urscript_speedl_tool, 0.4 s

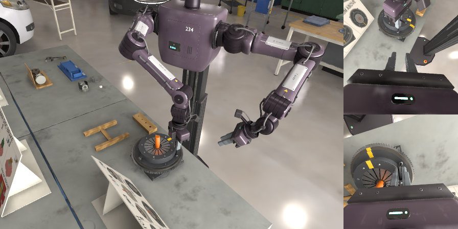R 69 814 822, 0 100 0, 51 0 -86, 6. L 252 699 747, -60 74 31, 46 0 89, 24. Base. Camera 951, 3 61 79, 100 -5 0

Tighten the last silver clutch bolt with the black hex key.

speedl(in_tool([-0.002, 0.001, 0.004, 0.00, 0.00, 0.00]), a=5) # right
rq_move(254) # right
speedl(in_tool([0.000, 0.000, 0.000, 0.00, 0.00, 0.00]), a=5) # left
rq_move(200) # left
set_base([0.000, 0.000, 0.000])
